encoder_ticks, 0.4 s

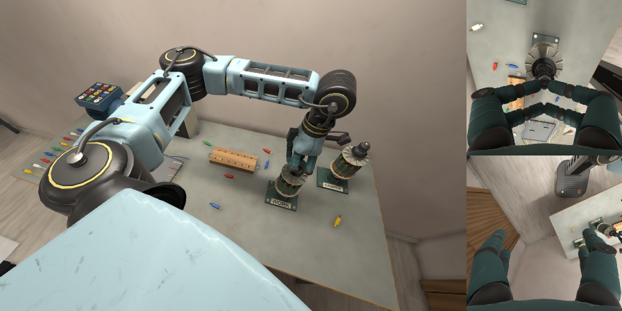R joints 24 144 4 91 -33 115 95, 273 -389 589, 0 0 -100, 0 100 0, 112, tips 19 -66 131, 19 66 131, -19 66 131, -19 -66 131. L joints 89 36 -87 108 -88 96 -74, 425 103 235, -4 4 -100, -82 -57 1, 7, tips 19 12 108, 19 -11 108, -19 -6 108, -19 6 108. Torso joints 774. Base. Head 42 54. Camera 107 48 645, 43 39 -81, 67 -74 0
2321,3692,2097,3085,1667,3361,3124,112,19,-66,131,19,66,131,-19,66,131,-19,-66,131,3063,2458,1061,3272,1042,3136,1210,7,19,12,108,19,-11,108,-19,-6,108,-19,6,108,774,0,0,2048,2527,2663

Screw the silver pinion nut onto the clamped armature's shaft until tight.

2320,3692,2097,3085,1667,3361,3124,112,19,-66,131,19,66,131,-19,66,131,-19,-66,131,3062,2447,1061,3249,1008,3136,577,0,19,9,106,19,-7,106,-19,-3,106,-19,3,106,774,0,0,2048,2526,2662
